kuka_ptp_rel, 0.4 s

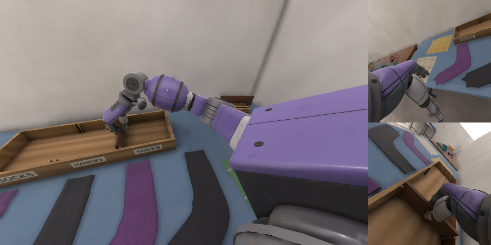R joints 91 50 -43 91 81 -73 -33, 603 -230 52, 12 -7 -99, 53 85 1, 2, tips 15 39 125, 21 56 126, 5 55 125, -12 53 121. L joints 29 73 51 122 83 -102 19, 393 418 214, 0 0 -100, -100 0 0, 96, tips 15 12 123, 21 -106 124, 4 -106 125, -13 -107 122. Torso joints 281. Base. Head -55 38. Camera 173 -70 396, 45 -65 -62, -82 -57 0

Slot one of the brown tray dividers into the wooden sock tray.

R: PTP_REL {A1 -0.59, A2 -0.19, A3 -0.09, A4 -0.35, A5 -0.25, A6 0.58, A7 -0.40}
R: GRIP(0.0)
L: PTP_REL {A1 -0.03, A2 0.14, A3 -0.19, A4 -0.08, A5 -0.01, A6 0.18, A7 0.05}
